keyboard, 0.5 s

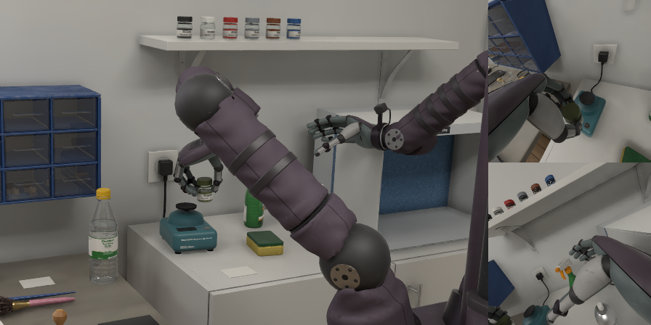R 188 360 1855, -93 35 7, -3 -28 96, 114, tips 15 -24 137, 21 109 141, 4 109 141, -13 110 136, -28 111 118. L -74 461 1755, 12 92 37, 96 0 -30, 29, tips 15 -17 139, 21 -61 141, 4 -62 141, -13 -55 136, -27 -58 121. Camera 626, 1 22 97, 100 -4 0

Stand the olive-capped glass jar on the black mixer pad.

L> a37 f14 w59 q7 x15
